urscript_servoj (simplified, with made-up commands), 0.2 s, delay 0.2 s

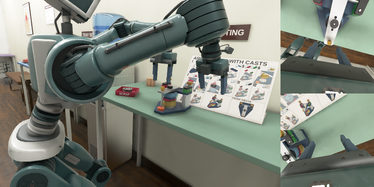R joints 124 43 -117 93 -77 72 -144, 548 -224 156, 31 6 -95, 16 -99 -1, 84. L joints 121 4 -103 84 -58 84 -81, 411 -54 166, 0 0 -100, 41 -91 0, 62. Torso joints 302. Base. Camera -4 -703 313, 41 87 -28, 91 -42 4
right: servoj([2.1587, 0.7532, -2.0372, 1.6225, -1.3374, 1.2502, -2.5056])
right: rq_move(60)
left: servoj([2.1172, 0.0705, -1.7972, 1.4728, -1.0051, 1.4638, -1.4065])
left: rq_move(111)
set_torso([0.302])
set_base([0.000, 0.000, 0.0000])

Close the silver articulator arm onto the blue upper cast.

right: servoj([2.1593, 0.7525, -2.0365, 1.6206, -1.3360, 1.2519, -2.5071])
left: servoj([2.2126, 0.1579, -1.7272, 1.5585, -0.9343, 1.5459, -1.3744])
